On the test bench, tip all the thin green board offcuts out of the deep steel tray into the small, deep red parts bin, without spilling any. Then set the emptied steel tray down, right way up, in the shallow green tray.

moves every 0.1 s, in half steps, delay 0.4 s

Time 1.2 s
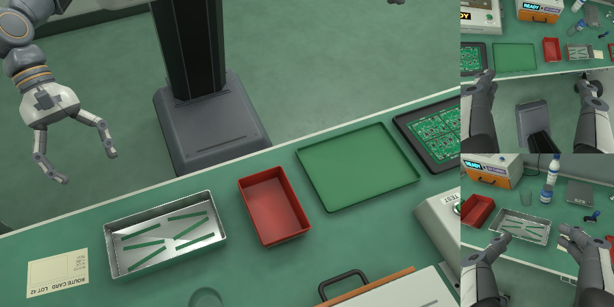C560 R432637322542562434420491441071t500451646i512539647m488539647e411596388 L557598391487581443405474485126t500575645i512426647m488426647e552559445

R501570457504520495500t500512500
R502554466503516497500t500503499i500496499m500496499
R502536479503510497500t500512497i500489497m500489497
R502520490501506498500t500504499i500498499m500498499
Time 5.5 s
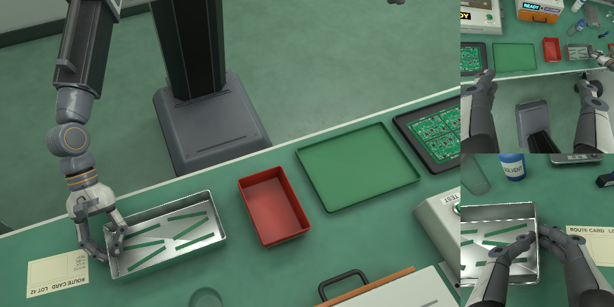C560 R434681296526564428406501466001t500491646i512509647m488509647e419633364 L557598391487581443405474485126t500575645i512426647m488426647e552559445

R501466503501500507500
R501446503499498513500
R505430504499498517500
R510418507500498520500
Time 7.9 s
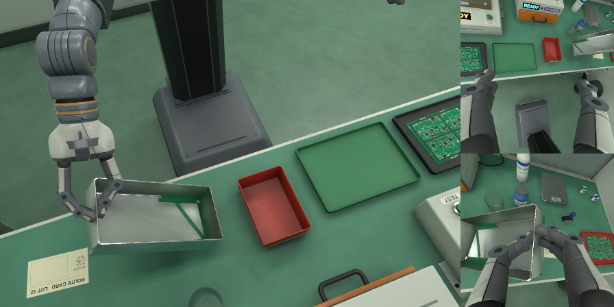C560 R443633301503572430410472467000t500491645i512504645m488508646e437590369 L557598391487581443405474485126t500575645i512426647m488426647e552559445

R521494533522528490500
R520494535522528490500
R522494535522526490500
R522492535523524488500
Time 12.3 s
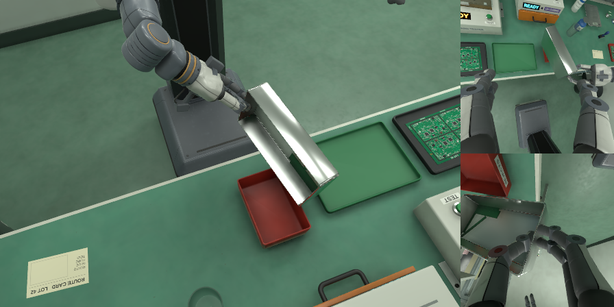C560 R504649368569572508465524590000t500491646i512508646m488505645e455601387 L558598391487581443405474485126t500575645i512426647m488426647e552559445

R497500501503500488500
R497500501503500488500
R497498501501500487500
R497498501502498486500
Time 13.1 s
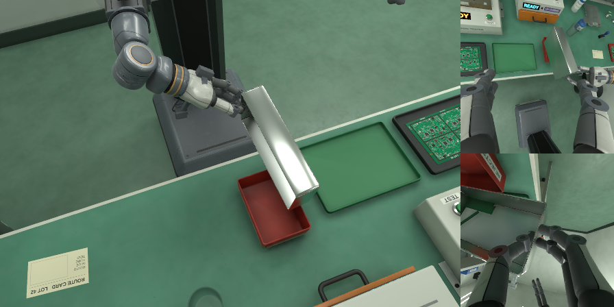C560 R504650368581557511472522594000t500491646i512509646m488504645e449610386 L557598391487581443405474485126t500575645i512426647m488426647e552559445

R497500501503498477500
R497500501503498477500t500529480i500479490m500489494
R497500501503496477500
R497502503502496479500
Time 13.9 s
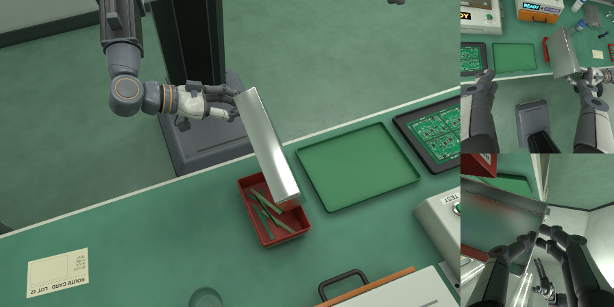C560 R503651368593532517475521594000t500492645i512510646m488503645e443623382 L557598391487581443405474485126t500575645i512426647m488426647e552559445

hold
R499494502496496505500
R498488504493492512500
R497482501490488518500i500475489m500490495
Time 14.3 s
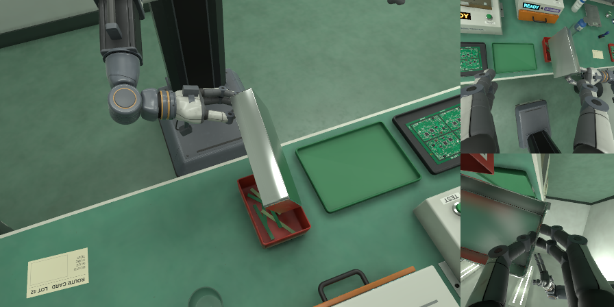C560 R503651368595526519475521595000t500492645i512511647m488503645e442627380 L557598391487581443405474485126t500575645i512426647m488426647e552559445

R497480501488484523500
R498480499485482526500
R501482498483482525500
R502484494483480525500
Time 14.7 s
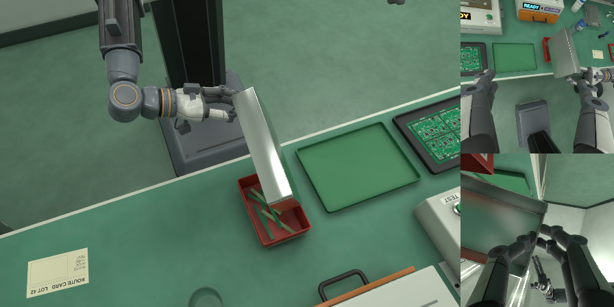C560 R503650368592533522470522593000t500492645i512511647m488503645e442624379 L557598391487581443405474485126t500575645i512426647m488426647e552559445

R503488493481480524500
R508490492480480522500
R508492492478482521500
R510494491476482520500
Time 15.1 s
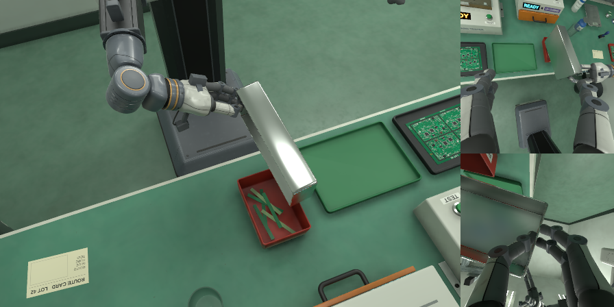C560 R502648368580552530453523585000t500492645i512511647m488503645e448613375 L557598391487581443405474485126t500575645i512426647m488426647e552559445

R511494489475480518500
R514498488473480517500
R516500487472480514500
R516500487473480512500
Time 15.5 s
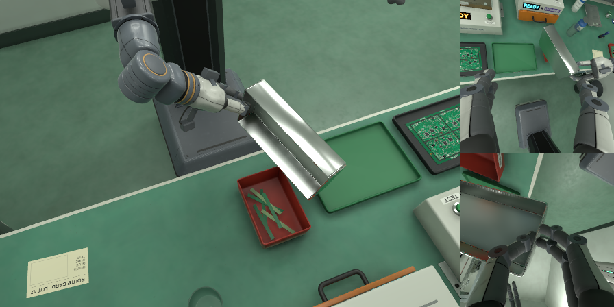C560 R504647366564570531437524574000t500492645i512510647m488504645e456603371 L558598391487581443405474485126t500575645i512426647m488426647e552559445

R516500487471480512500
R519500486471480512500
R522500485472478510500
R523500486471478507500
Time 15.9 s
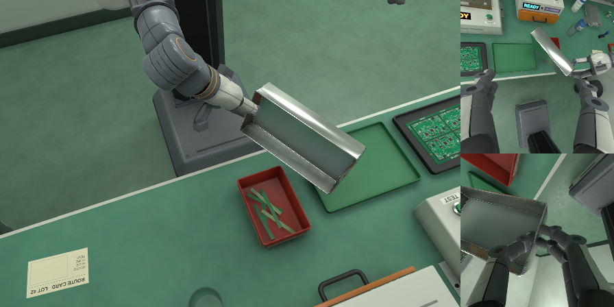C560 R507648363549583526423527557000t500492645i512509646m488505645e467596370 L558598391487581443405474485126t500575645i512426647m488426647e552559445

R525500487472478505500
R525502487472478505500
R526502485472478505500i500480490m500486495
R528502486471478503500
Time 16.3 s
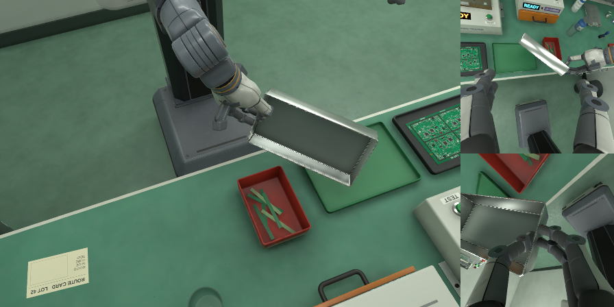C560 R511649359537592515412529538000t500491645i512508646m488505645e476593372 L558598391487581443405474485126t500575645i512426647m488426647e552559445

R530504485471478501500
R532506486471478501500
R533506484470478500500
R535508485470478500500
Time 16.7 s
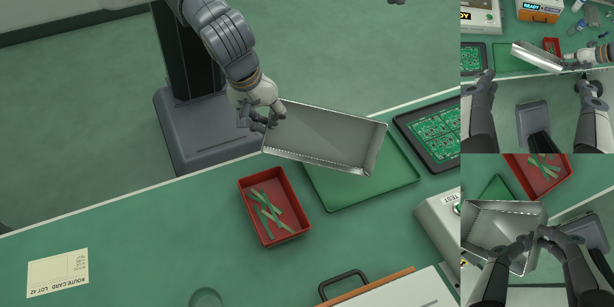C560 R517651355530595501406529516000t500491645i512507646m488506646e485592376 L558598391487581443405474485126t500575645i512426647m488426647e552559445

R537510485470480500500
R541512485468482497500
R541512485468482493500
R543516486469480491500
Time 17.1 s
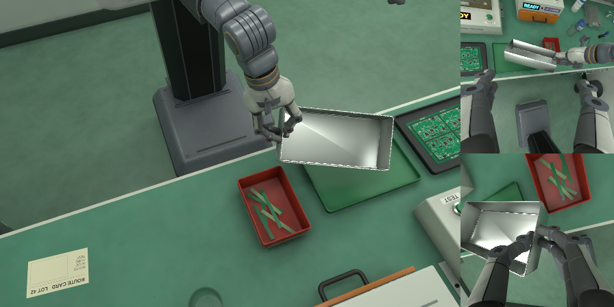C560 R524653351529594484404528493000t500491645i512507646m488507646e492594380 L558598391487581443405474485126t500575645i512426647m488426647e552559445

R546516485469480491500m500485493
R543516486471482492500
R540514487473482491500
R532510492482486492500
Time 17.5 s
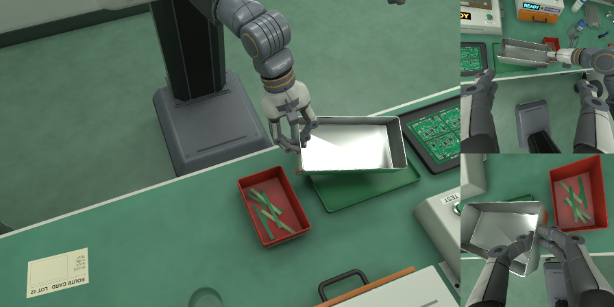C560 R533657346533588467407525472000t500491645i512507646m488507646e497600386 L558598391487581443405474485126t500575645i512426647m488426647e552559445

R519504495488492493500
R507500499493496495500
R502498501497498497500i500483492m500483493
hold
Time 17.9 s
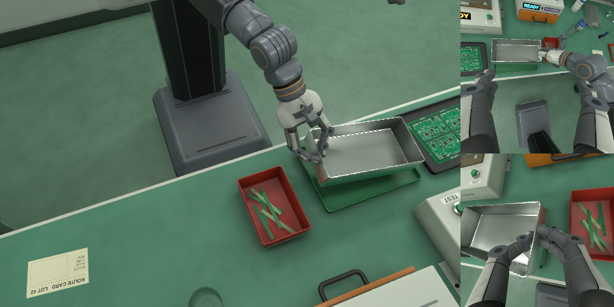C560 R543661342543579455413521455000t500491645i512506646m488507646e501608389 L558598391487581443405474485126t500575645i512426647m488426647e552559445

R499496502502500496500
hold
hold
R495508502502500494500
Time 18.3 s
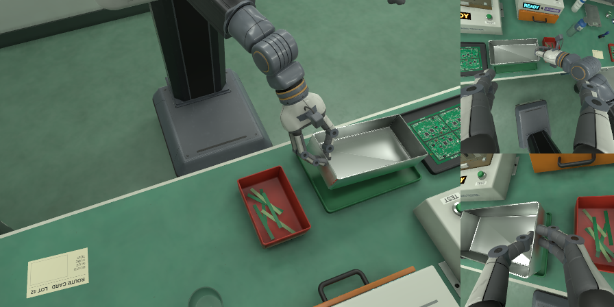C560 R546662342545576453415520451000t500491645i512506646m488508646e502611389 L558598391487581443405474485126t500575645i512426647m488426647e552559445

R491522501501500492500
R490530498498500490500
R492530499498500490500
R493528501
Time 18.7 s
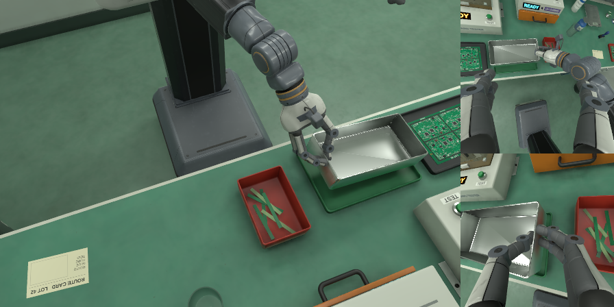C560 R546662342546576454415521451000t500491645i512506646m488508646e502611389 L558598391487581443405474485126t500575645i512426647m488426647e552559445

R497524503
R503516503502500496500
R508508506
R508502506
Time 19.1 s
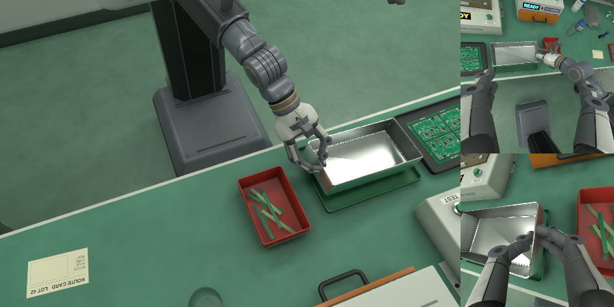C560 R544669341550573453417525451000t500491645i512505646m488508646e499618389 L558598391487581443405474485126t500575645i512426647m488426647e552559445

R507500505501502498500
R505502504501504498500
R503506503
R501508503498504499500
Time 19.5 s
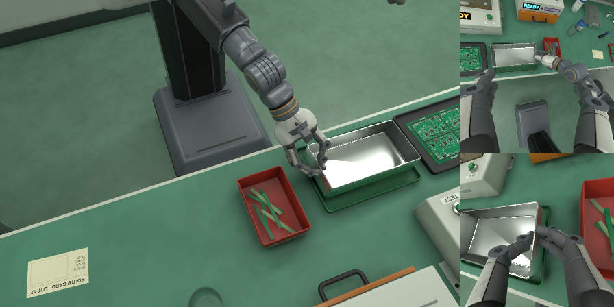C560 R545673342550573453417526451000t500491645i512505646m488508646e499622389 L558598391487581443405474485126t500575645i512426647m488426647e552559445

R499508502498504499500
R497506503500504500500
R497506501499504502500
R497506501499504502500
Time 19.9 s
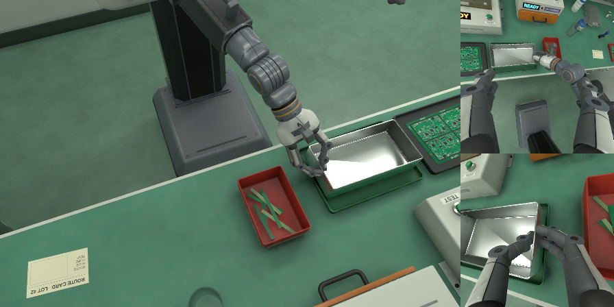C560 R546675342549573452416526453000t500492645i512505646m488508646e500623390 L558598391487581443405474485126t500575645i512426647m488426647e552559445

R497504501499504502500
R497502501
hold
hold
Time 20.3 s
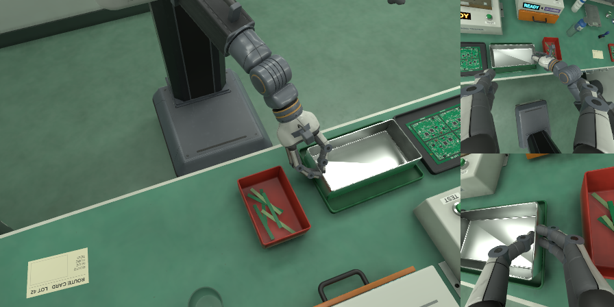C560 R546677342546573450414524455000t500492645i512506646m488508646e502625391 L558598391487581443405474485126t500575645i512426647m488426647e552559445

R499498502500500500500t500515492i500491496m500491497
Rt500501500i500499500m500499500
Rt500499500i500501500m500501500
Rt500498500i500503500m500503500
Rt500497499i500504500m500504500
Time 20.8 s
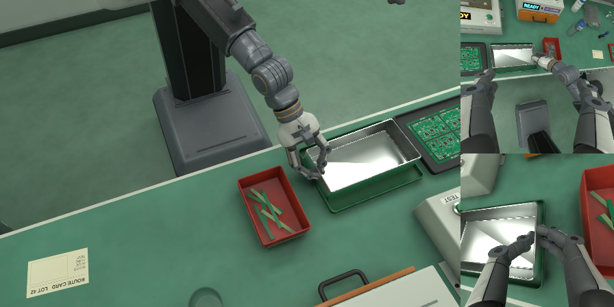C560 R546678342545573449413523456000t500492645i512506646m488508646e502626391 L558598391487581443405474485126t500575645i512426647m488426647e552559445

Rt500496499i500507500m500505500
Rt500495500
Rt500497500
hold
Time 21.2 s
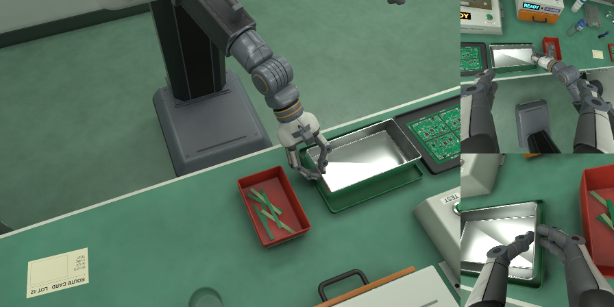C560 R546678342545573449413523456003t500489646i512508646m488510646e503626391 L558598391487581443405474485126t500575645i512426647m488426647e552559445

hold
hold
hold
R497478507t500491500i500509500m500509500
R494456515t500482500i500518500m500518500
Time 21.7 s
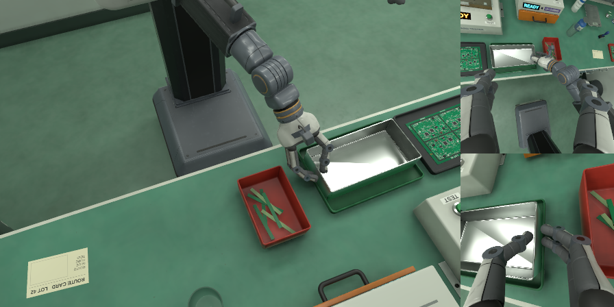C560 R546678342545573449413523456012t500485645i512514646m488514646e502626391 L558598391487581443405474485126t500575645i512426647m488426647e552559445

R490438524t500475500i500525500m500525500
R487430536t500480500i500521500m500521500
R481430549i500513500m500513500
R477436560
R474440565
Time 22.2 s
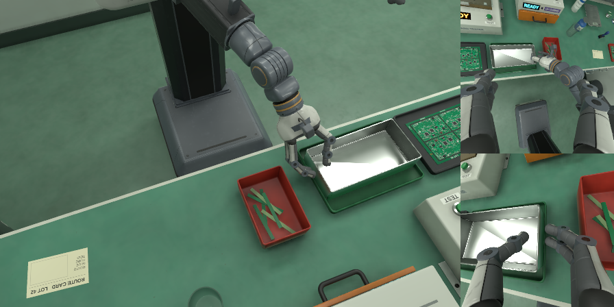C560 R545672344545573449413523456033t500474645i512524646m488524646e502623393 L558598391487581443405474485126t500575645i512426647m488426647e552559445

R473444567
R476450561
R479456554
R484466543
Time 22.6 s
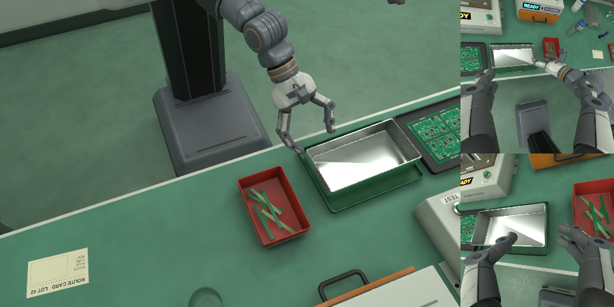C560 R541658355545573449413523456065t500458645i512540646m488540647e497611403 L558598391487581443405474485126t500575645i512426647m488426647e552559445

R488476528
R494488515
hold
hold
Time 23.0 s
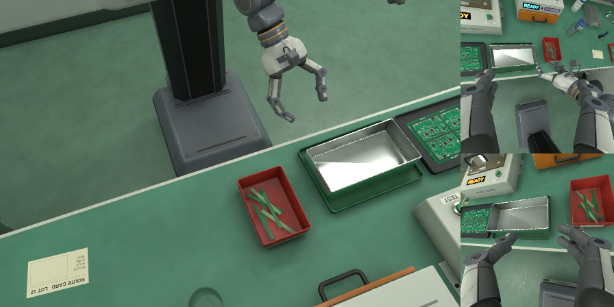C560 R536648367545573449413523456066t500458645i512541646m488541647e491602415 L558598391487581443405474485126t500575645i512426647m488426647e552559445

hold
hold
hold
hold
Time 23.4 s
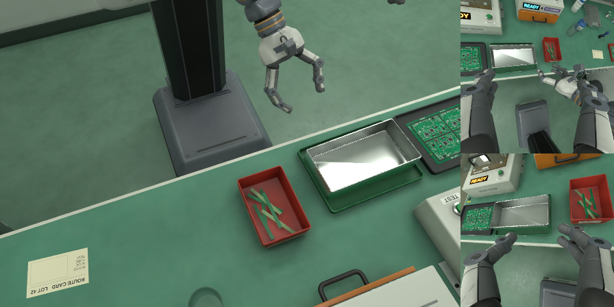C560 R535646370545573449413523456066t500458645i512541646m488541647e490600419 L558598391487581443405474485126t500575645i512426647m488426647e552559445

hold
hold
hold
hold
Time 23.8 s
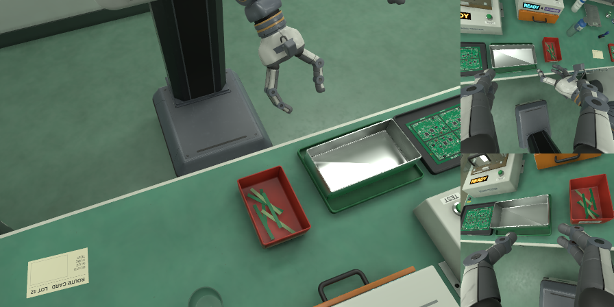C560 R535646370545573449413523456066t500458645i512541646m488541647e490600419 L558598391487581443405474485126t500575645i512426647m488426647e552559445

hold
hold
hold
hold
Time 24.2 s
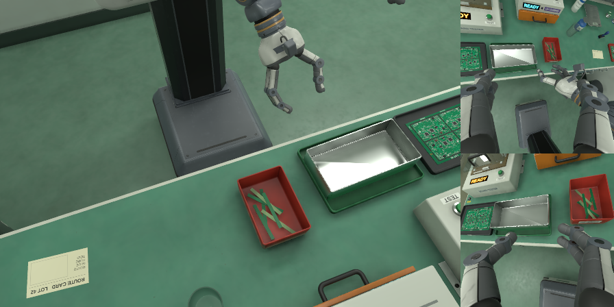C560 R535646370545573449413523456066t500458645i512541646m488541647e490600419 L558598391487581443405474485126t500575645i512426647m488426647e552559445

done
